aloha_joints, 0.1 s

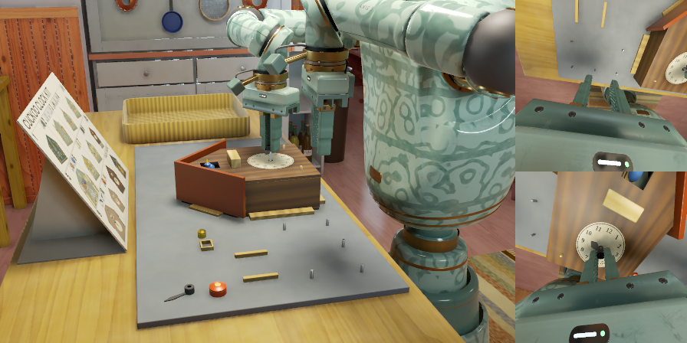R joints 101 14 -90 109 -123 109 22, 391 0 122, 0 0 -100, 61 -80 0, 12. L joints 119 60 -94 132 144 -115 -75, 365 235 198, 2 0 -100, -7 -100 0, 33. Torso joints 296. Base. Camera 641 1027 475, -20 -91 -36, -98 21 -1
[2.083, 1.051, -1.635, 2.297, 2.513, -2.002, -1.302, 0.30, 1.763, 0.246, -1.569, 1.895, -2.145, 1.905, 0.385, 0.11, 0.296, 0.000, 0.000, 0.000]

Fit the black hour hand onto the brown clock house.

[2.082, 1.051, -1.635, 2.296, 2.513, -2.002, -1.303, 0.30, 1.733, 0.245, -1.590, 1.896, -2.170, 1.881, 0.399, 0.00, 0.296, 0.000, 0.000, 0.000]
